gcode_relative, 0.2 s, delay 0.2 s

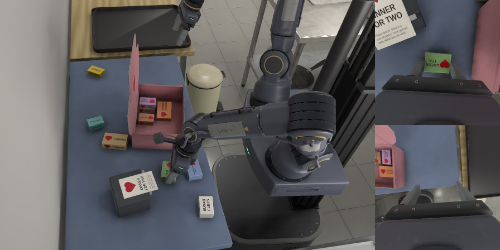R 427 -319 173, 34 3 -94, 9 -100 0, 91. L 469 196 18, 31 -4 -95, -14 -99 0, 60. Base. Camera 523 818 926, -10 -66 -74, -99 7 7

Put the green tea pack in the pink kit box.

T2 G91 G1 X-5.4 Y-6.3 Z28.0 A0.0 B0.0 C0.0 S58.1
